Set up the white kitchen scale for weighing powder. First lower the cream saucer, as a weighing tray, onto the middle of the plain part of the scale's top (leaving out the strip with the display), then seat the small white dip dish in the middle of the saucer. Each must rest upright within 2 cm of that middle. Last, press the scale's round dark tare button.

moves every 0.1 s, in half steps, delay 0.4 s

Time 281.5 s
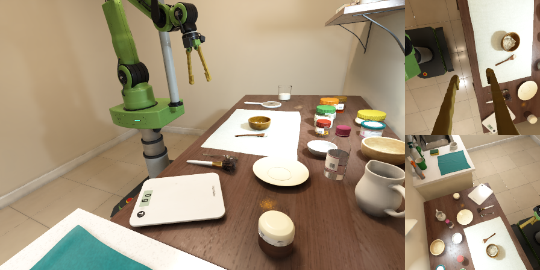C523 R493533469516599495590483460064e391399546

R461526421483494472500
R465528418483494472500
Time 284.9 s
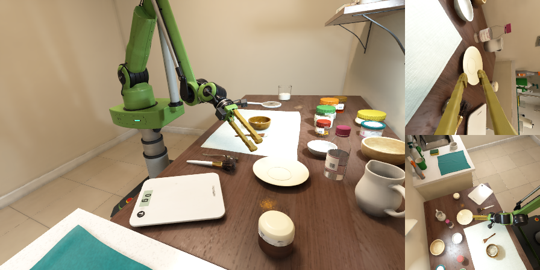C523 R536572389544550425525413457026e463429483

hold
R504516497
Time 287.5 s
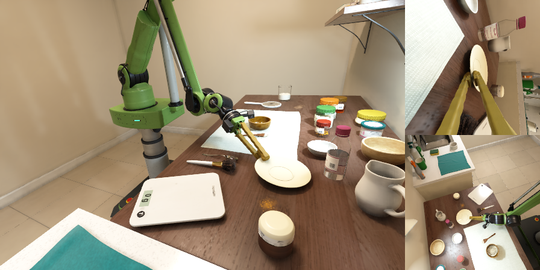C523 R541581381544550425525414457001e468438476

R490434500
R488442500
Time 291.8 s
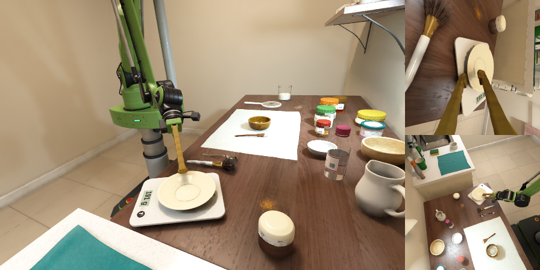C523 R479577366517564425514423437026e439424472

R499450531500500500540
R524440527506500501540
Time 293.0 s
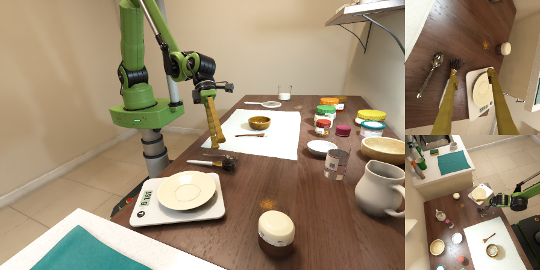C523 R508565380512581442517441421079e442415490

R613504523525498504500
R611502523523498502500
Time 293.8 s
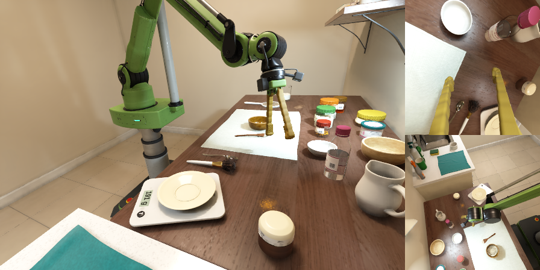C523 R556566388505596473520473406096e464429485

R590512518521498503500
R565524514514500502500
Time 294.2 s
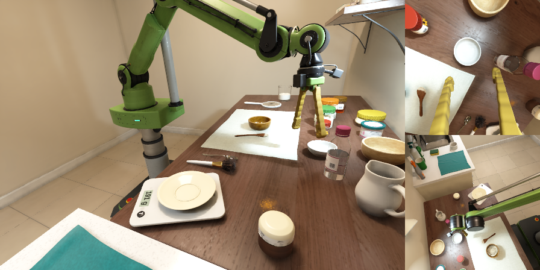C523 R579566392501600491521491403096e478444480

R505508503502500498500
hold
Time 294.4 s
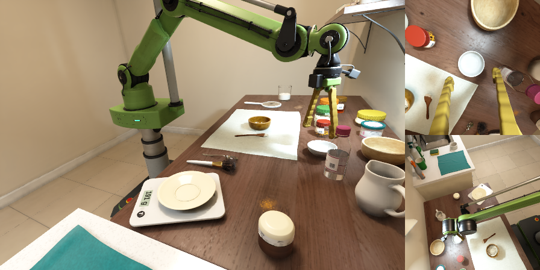C523 R588568394499600498522498402096e484453477

hold
hold
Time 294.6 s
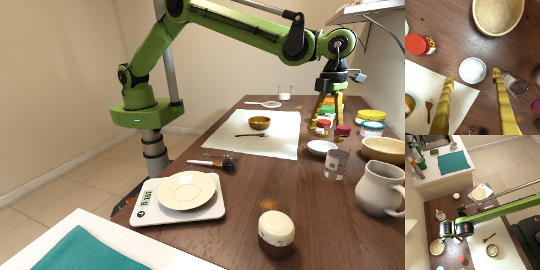C523 R591571394499600499521500402096e488458475

hold
R500498500
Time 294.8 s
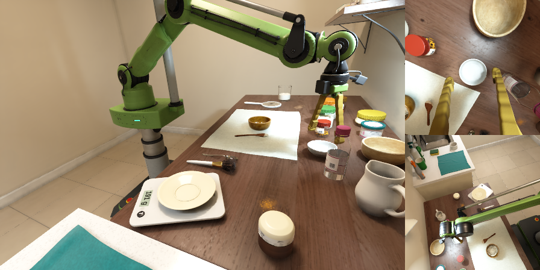C523 R591572394500600500521500402096e488459475

R500498500
hold
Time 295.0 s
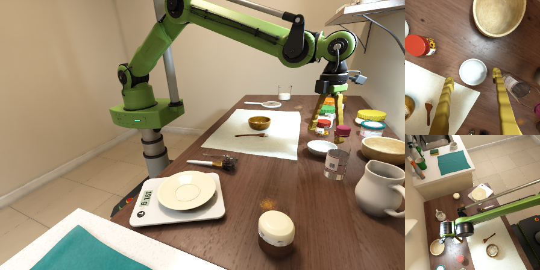C523 R591572394500600500521500402096e488459475

hold
R498512500
R498528498
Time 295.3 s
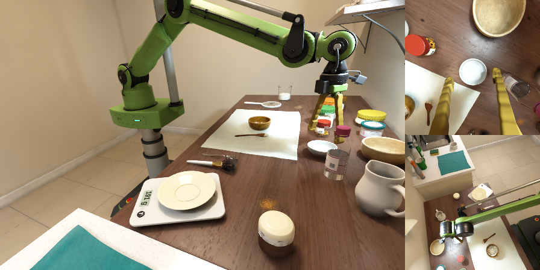C523 R591572394500600500521500402096e488459475

R498536498
R500536500
R500534500
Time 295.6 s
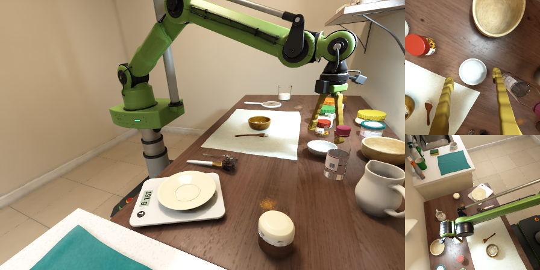C523 R591572394500600500521500402096e488459475

R500530500
R500520502
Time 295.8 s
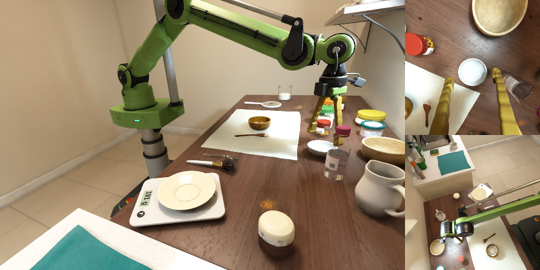C523 R591575394500600500521500402096e488460474

R500514502
hold
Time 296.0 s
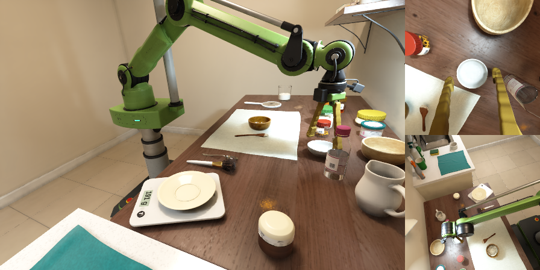C523 R591578393500600500521500402096e489462474

hold
R500498502500500500460
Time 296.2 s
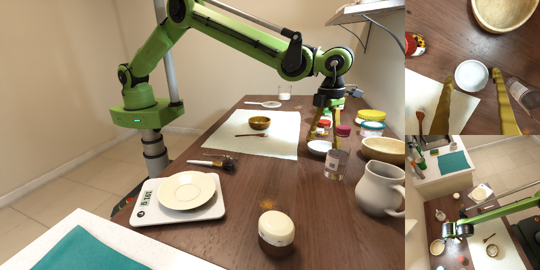C523 R591582393500600500521500402096e490463473

R500500502500500500460
R500500502500500500460
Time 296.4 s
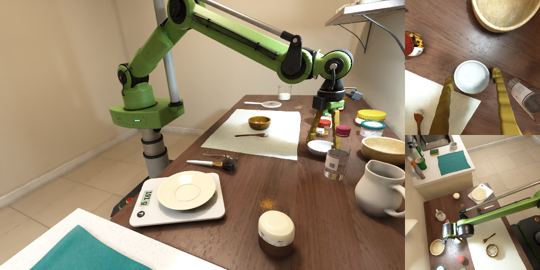C523 R591584393500600500521500402096e490464473

R500498502500500500460
R500498502500500500490
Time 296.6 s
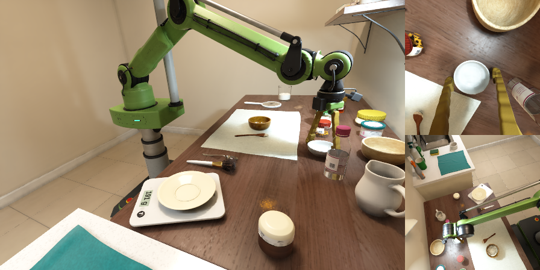C523 R590584393500600500521500402096e490464473

R500498502500500500490
R502496502500500500490
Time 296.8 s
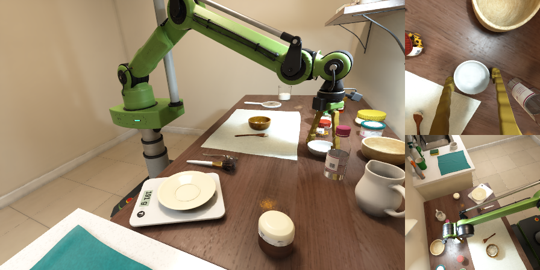C523 R590584393500600500521500402090e490464473

R502480502
R500462502
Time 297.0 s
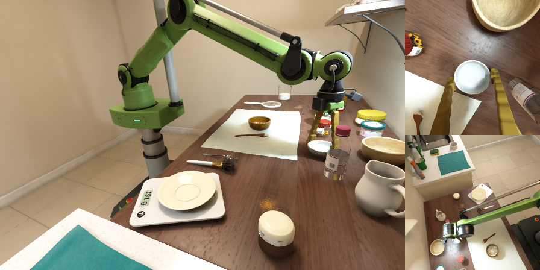C523 R590584393500600500521500402086e490464473

R500446502
R500442502
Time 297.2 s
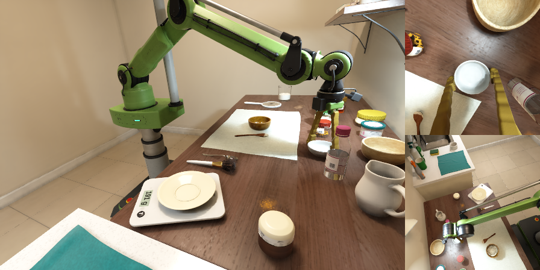C523 R590584393500600500521500402086e490464473

R501448504
R503458504
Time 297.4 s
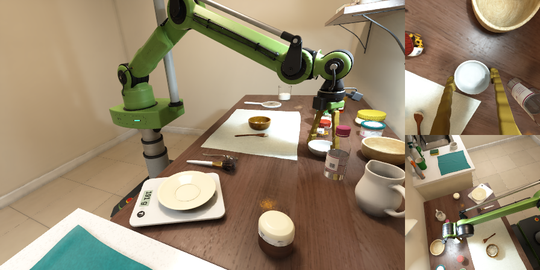C523 R591583393500600500521500402086e490464473

R502474502
hold
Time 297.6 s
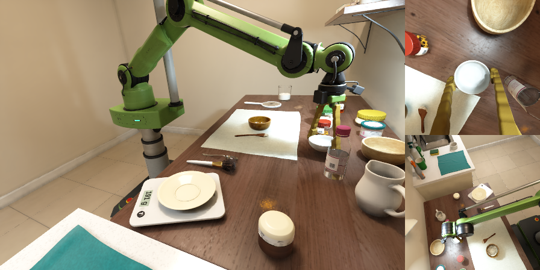C523 R591577393500600500521500402086e489461474

hold
hold
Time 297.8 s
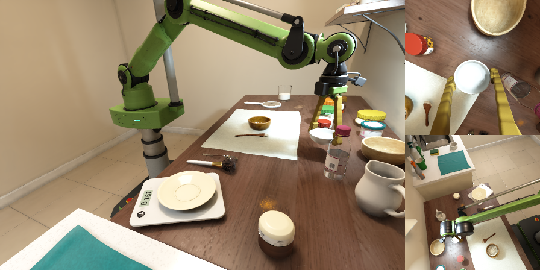C523 R591572393500600500521500402086e488459475

R474498500
R445496497
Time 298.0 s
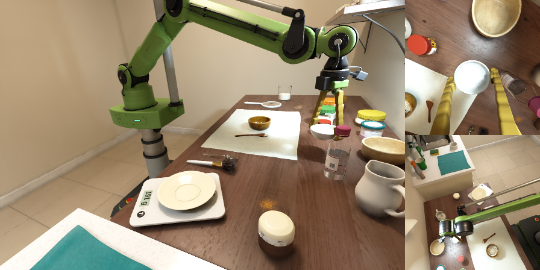C523 R591569393500600500521500402086e487458475

R420494490
R409496486
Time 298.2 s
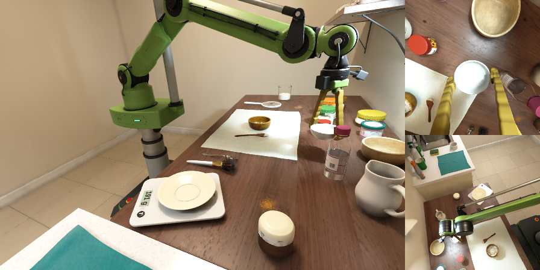C523 R591569393500600500521500402086e487458475

R400496483
R395492478
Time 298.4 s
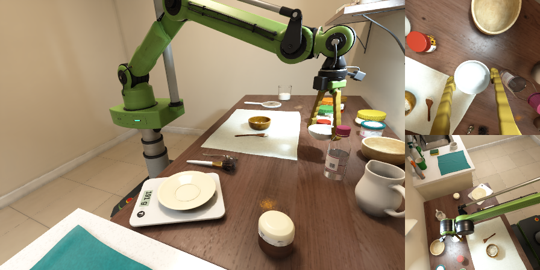C523 R587569393500600500521500402086e486456475

R394494472
R396494468
